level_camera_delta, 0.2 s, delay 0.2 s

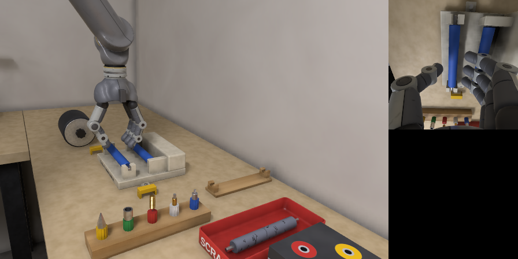R -206 275 759, 0 100 0, 85 0 52, 41, tips 0 -33 176, 30 30 178, 0 31 178, -30 30 178. Base. Camera 1175, 1 30 96, 100 -5 0

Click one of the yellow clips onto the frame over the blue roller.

R500483500500500500501t500500500i500500500m500500500r500500500 B500500500
